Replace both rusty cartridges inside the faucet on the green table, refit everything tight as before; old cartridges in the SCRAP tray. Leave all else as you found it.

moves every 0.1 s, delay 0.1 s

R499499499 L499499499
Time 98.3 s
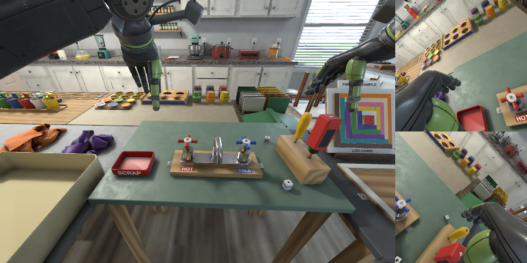C532 R582535346500600500478500598096t515488623i521606624m504606625r487607622l472604602e618519261 L472535348499600500521500402096t515512623i521394624m504394625r487393622l472396602e417514284 E488533

Lm500502500
Li498500500m500519499r500511501l500502501
Li496500500m500544485r500542494l502524507
Li495500500m501556462r502564467l506554496
Lm502543456r503552448l507562468
Li498500500m502519468r502525453l504539454
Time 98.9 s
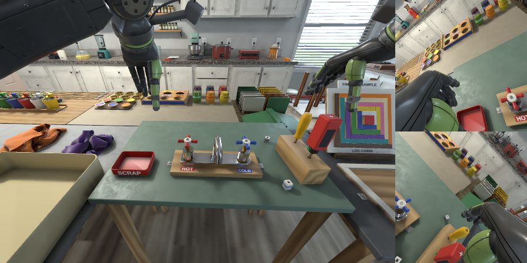C532 R582535346500600500478500598096t515488623i521606624m504606625r487607622l472604602e618519261 L472535348499600500521500402076t515512623i517395624m505447601r488448604l476435606e417514284 E488533

Lr501504475l501512464
Lm501501494l500500483
Lm500500495r500500497
Rm500498500 Ll501500497
Ri498500500m500481499r500489501l500498501
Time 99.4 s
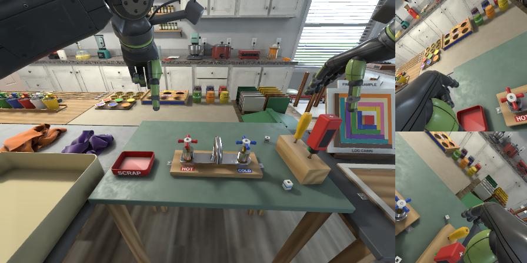C532 R582535346500600500478500598096t515488623i521606624m504606625r487607622l472604602e618519261 L472535348499600500521500402072t515512623i516395624m506457575r490460567l478462561e417514284 E488533

Ri496500500m500456485r500458494l502476507
Ri495500500m502444462r502436467l506446496
Rm502457456r503448447l507438468
Ri498500500m502481468r502476454l504461454
Rm501495486r501496475l502487462
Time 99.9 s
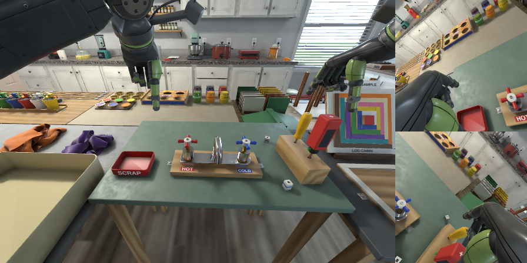C532 R582535346500600500478500598072t515488623i516604624m506545586r490540581l478542588e618519261 L472535348499600500521500402072t515512623i516395624m506456574r490460566l479461560e417514284 E488533

Rm500499494r500500493l500501483
Rm500500495
R499496499r500500498l501500498 L499497499
R499492499e500494500 L499492498e501493500
R499485498e501487500 L499486498e500486500
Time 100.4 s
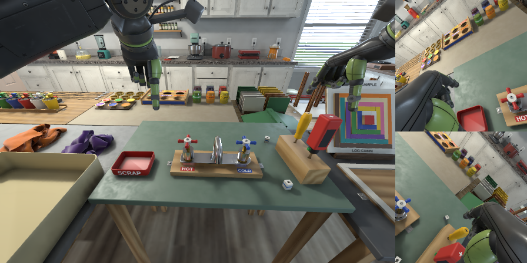C532 R582534346500600500478500598072t515488623i516605624m506544575r490540567l479539560e618519261 L472535348499600500521500402072t515512623i516395624m506456574r490460566l479461560e417514284 E488533

R499479498e501482500 L499480499e501480500
R499475499e499478500 L499475499e502478500
R499474499e499477500 L499474499e503478500
R499476499e500479500 L499477499e502479500
R499479499e501481500 L499479498e501480500
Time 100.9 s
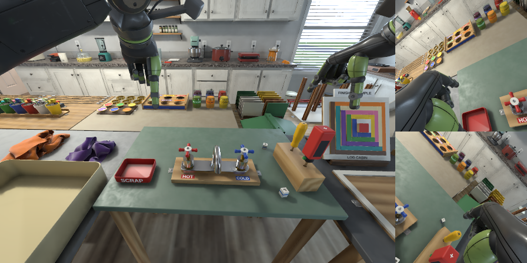C532 R582533346500600500478500598072t515488623i516605624m506544574r490540566l479539560e617519261 L472534348499600500521500402072t515512623i516395624m506456574r490460566l479461560e417515284 E488533

R499479499e501481500 L500479498e501480500
R499479499e501481500 L499479499e501480500
R499479498e501481500 L499480499e501480500
R499479498e501481500 L499480498e500480500
R499479499e501480500 L499479498e500480501
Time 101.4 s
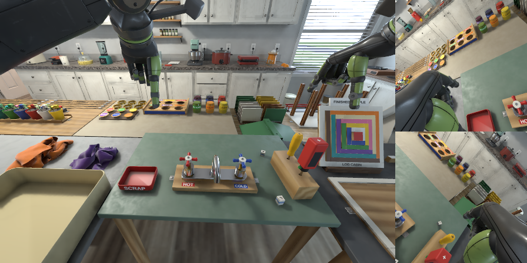C532 R582533346500600500478500598072t515488623i516605624m506544574r490540566l479539560e617519261 L472534348499600500521500402072t515512623i516395624m506456574r490460566l479461560e417515283 E488533

R499478499e501480500 L499478498e501479501
R499478498e500480500 L499478499e501479500
R499479498e500481500 L499479499e501480500
R499483498e502484500 L499484498e499482501
R499489499e503489500 L499490498e498487501
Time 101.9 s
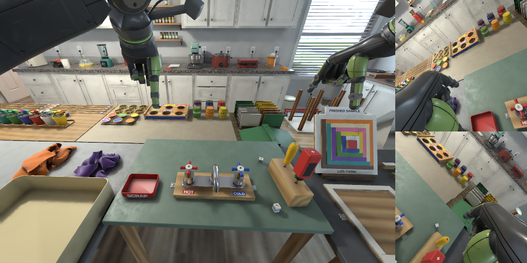C532 R582533346500600500478500598072t515488623i516605624m506544574r490540566l479539560e617519261 L472534348499600500521500402072t515512623i516395624m506456574r490460566l479461560e417515283 E488533

hold
hold
hold
hold
hold
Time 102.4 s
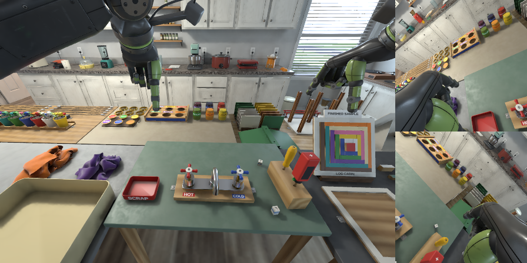C532 R582535346500600500478500598072t515488623i516605624m506544574r490540566l479539560e618519261 L472536347499600500521500402072t515512623i516395624m506456574r490460566l479461560e416514283 E488533

R499498498 B501499497
B505496485
B510491468
B515487452
L503500502 B518484443
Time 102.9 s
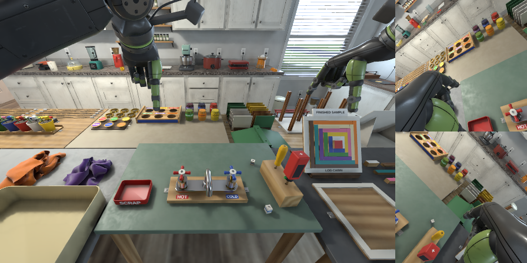C532 R582534346501600501478500598072t515488623i516605624m506544574r490540566l479539560e618519263 L472535348500600500521500402072t515512623i516395624m506456574r490460566l479461560e416514282 E488533

B519483442
B517485448
B512489460
R496496494 B506494477
hold
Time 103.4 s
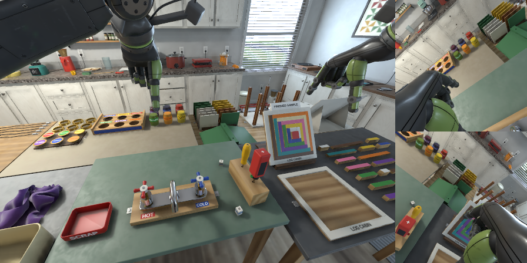C533 R581535345500600500478500598072t515488623i516605624m506544574r490540566l479539560e616519260 L472536347499600500521500402072t515512623i516395624m506456574r490460566l479461560e415514281 E487533

hold
hold
hold
hold
hold
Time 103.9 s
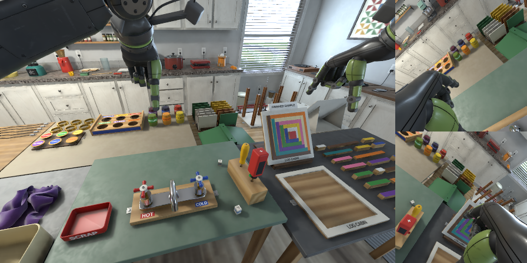C532 R582535346500600500478500598072t515488623i516605624m506544574r490540566l479539560e618519261 L472536348499600500521500402072t515512623i516395624m506456574r490460566l479461560e417514284 E488533

hold
hold
hold
hold
E506508
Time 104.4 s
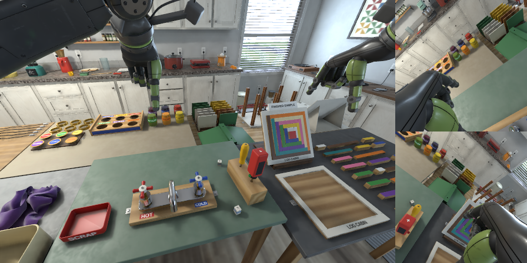C532 R582535346500600500478500598072t515488623i516605624m506544574r490540566l479539560e618519261 L472536347499600500521500402072t515512623i516395624m506456574r490460566l479461560e416514284 E488533

E523528
E542551
E550560
E539548
hold
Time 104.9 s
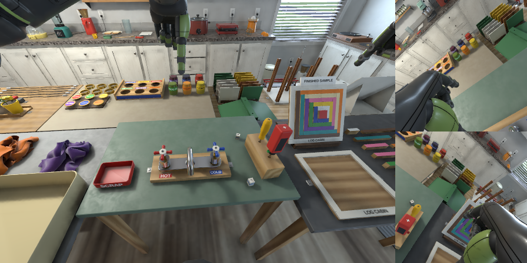C544 R600531332500600500495500600072t515488623i516605624m506544574r490540566l479539560e621515242 L492532352499600500504500400072t515512623i516395624m506456574r490460566l479461560e426510298 E497544

hold
R499499499
hold
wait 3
R499499498
R501502497500502501500
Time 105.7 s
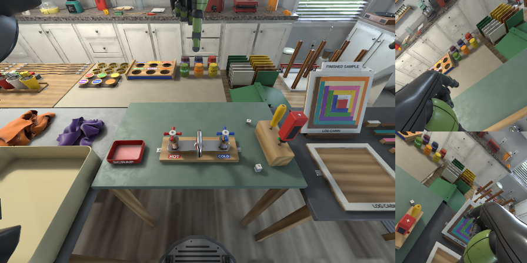C548 R605530328500600500500500600072t515488623i516605624m506544574r490540566l479539560e622514237 L498531353499600500499500400072t515512623i516395624m506456574r490460566l479461560e430509302 E500548

R504506496500504502500
R507510495500507504500
R509514493501509505500e507515492
R508519493501510506500e508518490
R505523494501511507500e509523493
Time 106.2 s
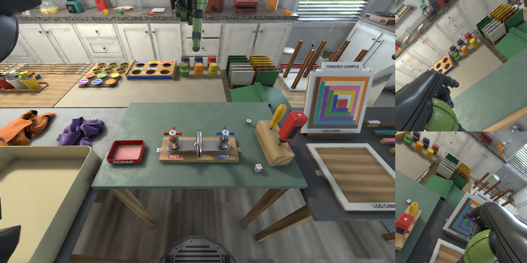C548 R608536325493600501512499599072t515488623i516605624m506544574r490540566l479539560e624520234 L498531353499600500499500400072t515512623i516395624m506456574r490460566l479461560e430509302 E500548

R502526496500511508500e510527496
R497529499500511509500e510531499
R490530502501510510500e509533502
R482529505502509510500e507532506
R474526508502507509500e506531511
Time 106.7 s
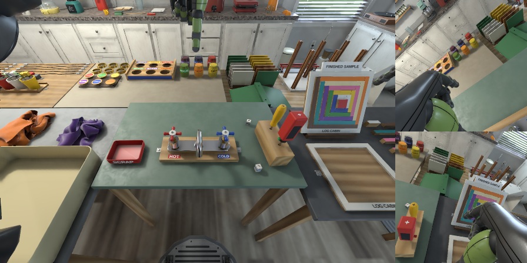C548 R606552326476597506531501595072t515488623i516605624m506544574r490540566l479539560e630535233 L498531353499600500499500400072t515512623i516395624m506456574r490460566l479461560e430509302 E500548

R466522510503505509500e505530517
R460518512504504509500e502528521
R457513512504502508500e500524523
R455509510504500507500e499519525 Le501499500
R454504508505499505500e498512526
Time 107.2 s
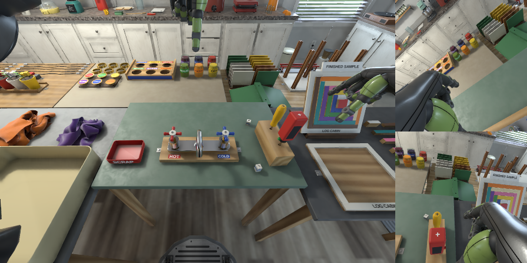C548 R586563332461591515538501592072t515488623i516605624m506544574r490540566l479539560e631552242 L498531353499600500499500400072t515512623i516395624m506456574r490460566l479461560e430509302 E500548

R456500505505499504500e497508525
R460499502504498504500e496505522
R465497501504498503500e497503519
R472497500504498503500e495501516
R479497499503498502500e497502511
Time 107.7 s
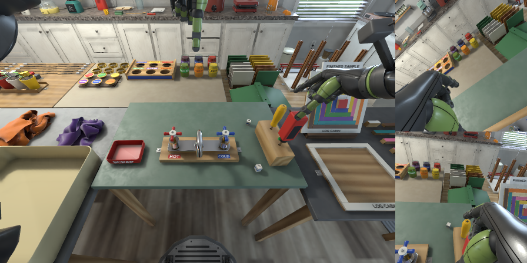C548 R564563335454587521536496593072t515488623i516605624m506544574r490540566l479539560e630556255 L498530353499600500499500400072t515512623i516395624m506456574r490460566l479461560e430509302 E500548

R487498498e498500507
R494498498e500498502
R498498499e500498500
R499499499e501501499
hold
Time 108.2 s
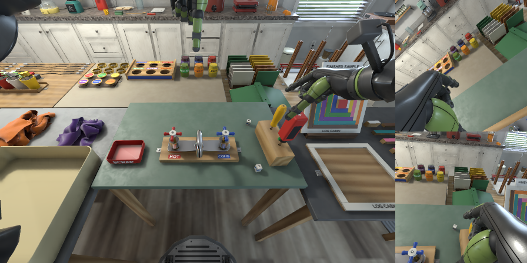C548 R560563335453585522534495594072t515488623i516605624m506544574r490540566l479539560e629556259 L498531353499600500499500400072t515512623i516395624m506456574r490460566l479461560e430509302 E500548

Rt500501500i500499500 Lt500499500i500501500
R494505499501501502500t500512501i499489501 L495505498501498497500t500488501i500511501
R488515500502504506500 L490516496502495492500
R481527501502505508500t500515501i500485501 L483529494503494489500t500485501i500515501
R475537502503506508500t500513500i500486500 L478539493503493488500t500487500i500514500
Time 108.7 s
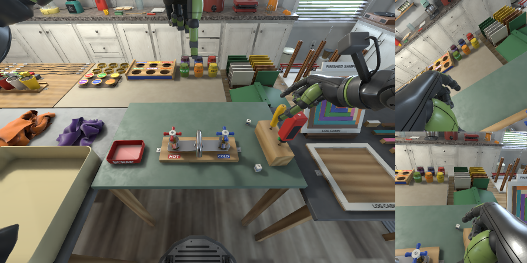C548 R556568336449582525538495592056t515499624i515595625m506544574r490540566l479539560e628557258 L496536352507600503504502400056t515501624i516405625m506456574r490460566l479461560e425511303 E500548

R472544503503506508500t500507501i500493501 L475546492503492487500t500493501i500507501l500500499
R474548502502505508500t501523499i502479499m500500498r500501498l500500498 L475549492503492487500t501477499i501522499m500500497r500499498l500500498
R477551501502504508500t500507500i500493500m500500499r500501500l500500499 L475550491503493488500t500493500i500508500m500500499r500500499l500500499e460533491
R481552501502504507500t501523496i502477496m500500498r500501498l500501498 L476550490503493489500t501477496i501523496m500500498r500499498l500500498e462531487
R484552500502504505500t500493500i499508500m500500501r500500501l500500501 L475550490503493489500t499507500i499491500m500500502r500500501l500500501
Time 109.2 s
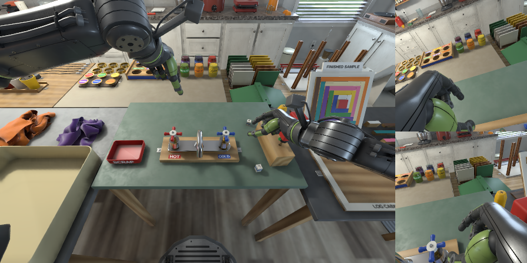C548 R543593338439572533547499588025t516519624i516574625m506544573r490540565l479539559e627568261 L484562348529595511519506402025t516481624i516427625m506456573r490460565l478461559e402529301 E500548

R488551500502503504500t499492500 L475551491503493489500
R492544500502503503500t499487501 L475550491503494489500
R496535499501502502500 L475551491503494489500
R499520499501501501500e497508498 L475551491503493489500i500499500e474534472
R500507499 L475550490503493488500e477531469
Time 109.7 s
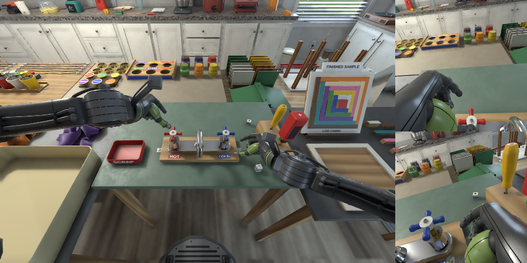C548 R538617338436567538551500586035t515512624i515582625m506544574r490540566l479539560e622584260 L472590344547585521532505405036t515488625i515418625m506456574r490460566l478461560e384550290 E500548

L476550490503493488500e480532468
L476549491504492488500e484529469
L479542492504492488500
L484532494504493489500
L491518496503495492500
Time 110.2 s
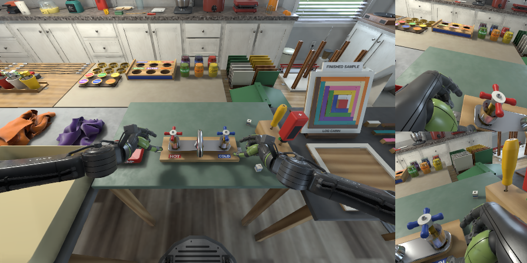C548 R538618339436567538551500586035t515512624i515582625m506544574r490540566l479539560e622584261 L460615340562571533546501411036t515488625i515418625m506456574r490460566l478461560e374565273 E500548

L497506498
L500500499
hold
R500500499
hold
L500498499
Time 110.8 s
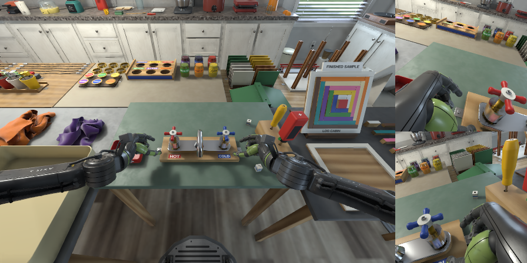C548 R538618339436567538551500586035t515512624i515582625m506544574r490540566l479539560e622584261 L459618340565567536549500413036t515488625i515418625m506456574r490460566l478461560e373569270 E500548

L500497499
hold
hold
R499499500500501500500t500503500i500499500 L502500499500501500500t500498500i500501500
R493501503500505500500t500506500i500495500 L510502503500506500500t500495500i500505500
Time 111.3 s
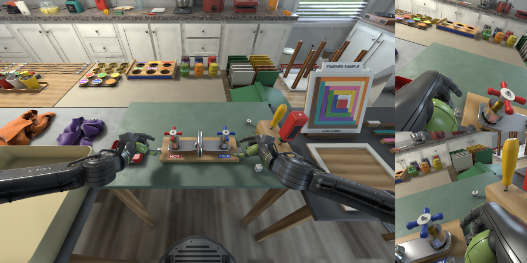C548 R538618339436567538551500586035t515512624i515582625m506544574r490540566l479539560e622584261 L459618340565567536549500413036t515488625i515418625m506456574r490460566l478461560e373568270 E500548

R486504507500510500500 L518506507500510500500
R480505510500513500500i500495500 L523507512500512500500t500496500i500505500
R478504511500513500500t501508499i501492499m500500499r500500499l500500499 L524505515500513499500t500496500i500504500l501500500
R480502511500512500500t500501500i500498500m500500501r500500501l501500500 L524502513500512499500t501486498i501514498m500500497r500500498l501500498e513498521
R484501509500510500500t501509499i501491499m500500499r500500499l500500499 L522500509500510500500t500496499i500505499m500500499r500500499l501500500
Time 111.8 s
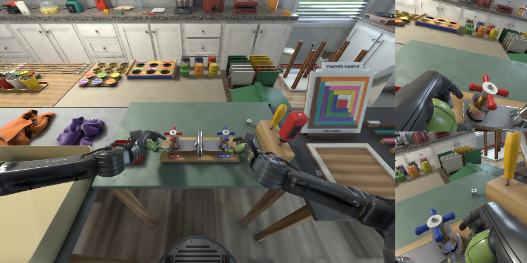C548 R531620344444567549566500575025t515519624i515575625m506544574r490540566l479539560e610598270 L469621344571567524532500405028t515483625i515424625m506456574r490460566l478461560e377570277 E500548

R491499505500506500500t499497501i499503501m500500501r500500501l500500501 L514499504t500502500i500498500m500500501r500500501
Lt501505501i500494501m500500502r500500501l500500501
Rt500496500 Lt502503501i500496501r500500501
Lt501501500
Li500501500
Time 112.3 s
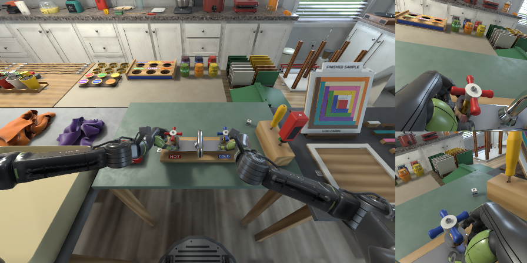C548 R527621347449567554573501568026t514519625i515576626m506543574r490540567l478539560e602603274 L475622346572567517524500403027t515482625i515424626m506456574r490460566l479461560e380570282 E500548

Lt500499500
hold
R501499498 L500500499
hold
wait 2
R500500500500499500500t500510500i500493499 L500499499t500495500i500505500
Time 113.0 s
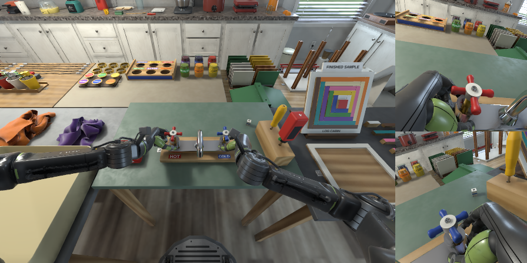C548 R527621346449567554573500568026t515518624i515576626m506543574r490540567l478539560e602603274 L475622346572567518524500403026t515481625i515425626m506456574r490460566l479461560e380570282 E500548

R500501501501498499500 L499499499
R501501501501498499500t500505501i500497500 L499499499501498501500t500495500i500502500
R501500501500496500500t501504499i501493499r500500499l501500499 L500499498500495501500t500495499i501507499
R502501502499489500500t502518495i503481495m500500497r500500497l501500498e517485497 L501499497500487500500t501482495i502519495m500500497r500500498l500500498
R503500503500481500500t503530490i504469490l501500497 L502500496500479500500t502470490i504531489r500500497
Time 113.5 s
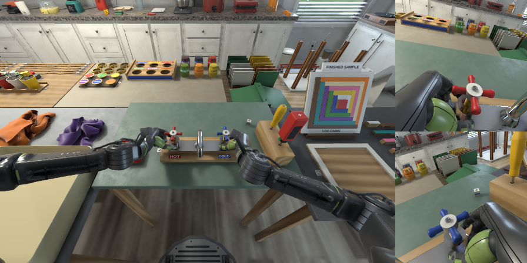C548 R527621347446567551568500573021t515522625i515573625m506543574r490540566l479539560e603602274 L475622347571567522530500405022t516478625i516427626m506456574r490460566l479461560e380571282 E500548

R503500503500477501500t503534488i505468489m500500497r500500497 L503499496500475500500t503467488i504533487m500500497l501500497
R502499503500476501500t503535488i505468489m500500497r500500497l501500497 L504499496500474500500t503467488i504533487m500500497r500500497e526523519
R502499503500475500500m500500497r500500497 L504499496501474500500t504467488i505533488m500500497r500500497l501499497e531522522
R500498504500477500500t502533488i498468487m500500497r500500497l501500498 L504499496501476500500m500500497e532525518
R498497503501486500500t503533488i495467487m500500497r500500497l500500498 L504499499501486500500t505469489m500500497r500500497l500500498e523519510
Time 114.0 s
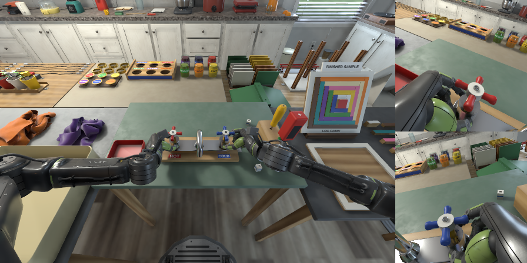C548 R528622348430568522531501595019t516524624i526571626m506544569r490540561l480539555e616588270 L475621346553567552570500429018t514475624i520428626m506456569r490460561l479460555e391582290 E500548

Lt507469489i503534487m500500497l500500498
Rt505533488m500500497r500501497l500500498 L500501499500499500500m500500497r500499497l500500498
Rt507534488i503469488m500500497l500501498
Lt506468488i506532488m500500497r500499498l500499498
Rt506526492i504476493 Lt504475492i504525492m500500498
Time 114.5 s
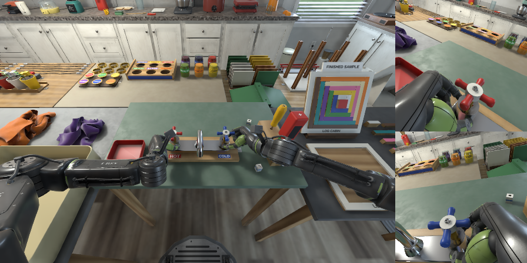C548 R527621348428567518523499597019t514523624i514570625m506544565r491541558l479540552e618584271 L475621346548567557576501435019t514476624i514429625m506456565r490459558l479460553e397587292 E500548

Rt501510498i501492499m500500501l500500501 L501500500499501500500t501491498i501509498m500500501r500501500l500500501
R499500499499501501500t499499500i501501500r500500501l500499501 L501499501500502500500t499501500i498499500r500500501
R499500499500503501500t499497500i500503500 L500500500500504500500t500503500i499497500r500500501
R499500500500505500500t499496500i500505500 L500500499500506500500t501504500i500496500
R498499504500509499500 L504499498500512500500i500497500
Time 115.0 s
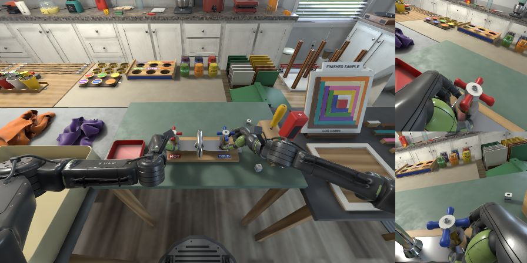C548 R527621348428567520526500596024t514519625i515573625m506544565r491541558l479539553e617585270 L475622346550567555573501432023t514479624i514425625m506456566r490459558l478460553e395586291 E500548

R498499507500514500500i500501500 L506499496500517499500t500503500
R504498505500516500500t500501499 L502499493500519499500
R511498503500514500500t501505499 L497499489500518500500
R515498506501509500500t502508499e501499499 L499499484499512500500i501508500e485489488
R517498509t502512499 L502499481i501511499e494496494
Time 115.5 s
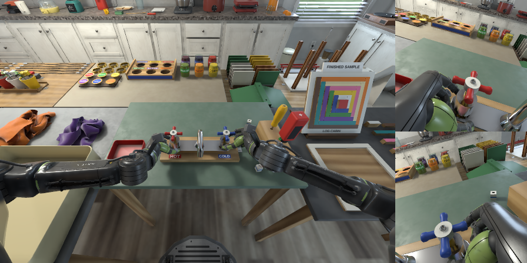C548 R530622351434567535548501588037t512507624i515575625m506544565r491541558l479539553e614591271 L476621342564567538551501414031t514482624i513415625m506456566r490459558l478460553e386580285 E500548

R521498505t502517499 L498499481i501515499e493498491
R521498496t503521499 L491500487i502518499e489495487
R502499477t504521499 L482500513i502516499e489489489
R480500461t502505500m500500502r500500501l500500501 L477499537t500501500i501504500m500500502r500500502l500501501e492486496
R473499472t501496501m500500505r500500502l500500502 L488498536i500497501m500500505r500502503l500501503e501492506
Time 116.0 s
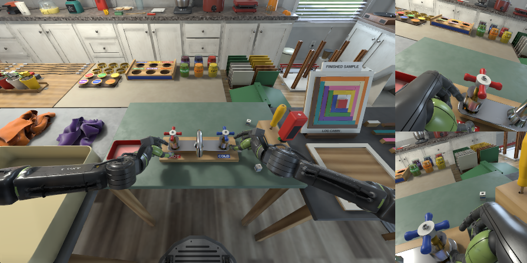C548 R533622345435567537549500587020t514524623i515575625m506544565r491541558l479539553e617588267 L469622342565567536549500413024t514482624i515430624m506456566r490459558l478460553e380577279 E500548

R476499494m500500506l500501504 L505499521t501500500i500495501m500500506r500502503l500501504e510502513
R485499506t500495501m500500506r500500502 L513499507i500496501m500500505r500500502e510504512
R489499509i502495500r500500502l501500504 L514499501t505495501m500500502r500500502l501500502e510505510
R488500510i503490500l500500502 L514500503501499500500t508493501m500500502l501500502e511506511
R488500510i503488500r500500502 L513500503t509491501m500500501r500500502
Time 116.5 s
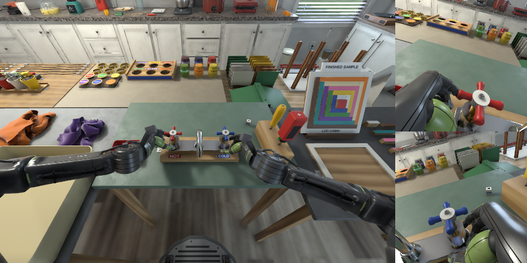C548 R526622344436567538551499586030t514518624i513583625m506543573r491541562l479539558e612594270 L472622349565567535548499412033t509489624i515425625m506456572r491461563l479461558e382576284 E500548

R497499515i503487500r499500502 L513499492t508488500
R508498520i502486500l501499500 L512499480t506487500
R514498513r500500502 L505499478t503492499r500499501
R516498504i499502500 L497499482t498501500
R518498505t500509500i499505500 L498500481t497504500i501509499
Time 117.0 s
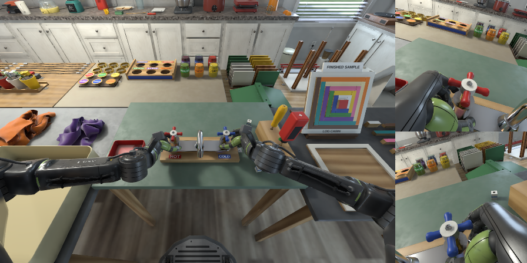C548 R528622350435567536549500587032t515509625i516569625m506543573r490540564l479539559e612593272 L477622344565567537549501413025t519477624i514416626m506456573r491460564l479461559e386579285 E500548

R519498508t499513499 L502500479t497505500i501512499e497501496
R523499505t500518499i500503500 L498500480t498503500i501516499e494498493
R523499497t500524499 L491499487i502520499e488494487
R505499478t502526498i500501500 L483499513i502517499e488488489
R481500461t502512499 L478499536i501504500e492486496
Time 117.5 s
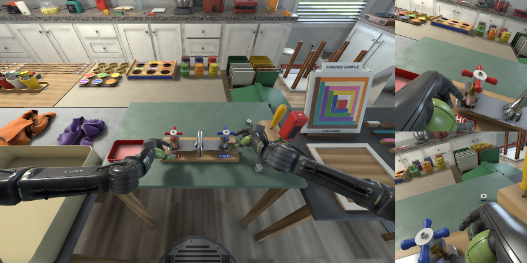C548 R536621350435567537549500587024t514520624i515575625m506543573r490540565l479539559e617588268 L472622337565567536549500413024t515482624i515429625m506457573r491460565l479461559e381578281 E500548

R473500472t501497500l500500501 L489498535i500496501m500500501r499500501e501492506
R475499494t500492501m500500501r500500501 L505499521i500493501
R485498507t500492501 L512499507l500500501
R489499510i502494500 L515500501t506495500
R489500510i503489500 L515501503t508493501
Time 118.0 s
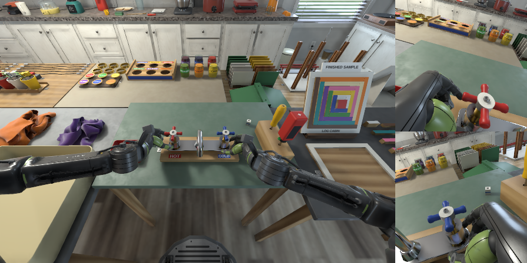C548 R527621343436567538551499586029t515520624i513584625m506543574r490540566l479539559e613594269 L471621350565567535548500412032t509488624i515426625m506457574r490460566l479461559e382575283 E500548

R488500509i503487500 L513501504t509491500
R497500515i503486499e497496510 L513500492t508488500
R508499521i503485499 L512499479t505487499
R514498513i501491499 L505498477t503490499
R517498504i499502501 L498499482t498500500e495499494
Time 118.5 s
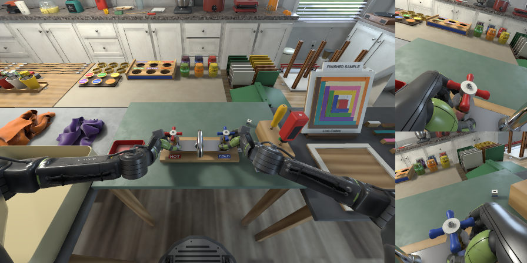C548 R526621350435567536549500587029t515512625i517570625m506543574r490540566l479539559e611594272 L478621345565567536549500413026t518478624i515419626m506456574r490460566l479461560e386579286 E500548

R519498505t499509500i498506501 L498499481t497504500i500509499e495498494
R519498509t499513499 L502499479i500512499e497502495
R523498506t499518499 L498500479t498503500i501516499e494501491
R523499497t500524499 L491500486i502519499
R505500478t501526499i500501500 L483499513i502516499
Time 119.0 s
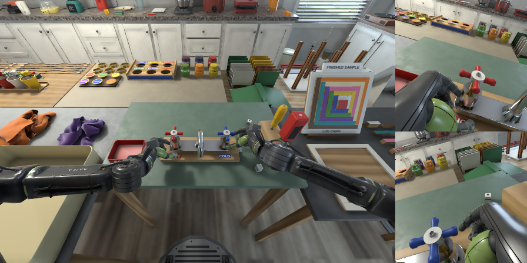C548 R535621352435567536549500587036t513508624i515575626m506543574r490540566l479539559e616589270 L474622337564567537549500413027t516481624i514422625m506456574r490460566l479461560e384579282 E500548

R482500462t502513499 L478499537i501503500
R473499473t501497500 L489498535i500496501e501491507
R476499494t500492501 L505499520i500494501e509499514
R485499506t500492501 L513499507i499495500e511504513
R490499510i502494500 L515500501e510505511
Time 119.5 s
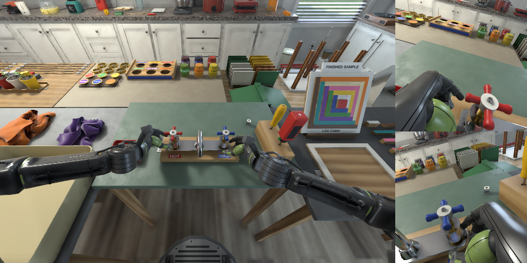C548 R527621342436567538551499586027t515521624i513583625m506543574r490540566l479539559e614594268 L469621350565567536548500412030t509486623i515427625m506457574r490460566l479461560e381575282 E500548

R489500510t500498500i503489500 L515501503t509494501
R489500510i503487500 L514501504t509491501
R497500516i503485499 L514500492t508488500
R507499521i503485499e502491507 L512499479t506486500
R514497513i502491499 L505498477t503490499m500500501
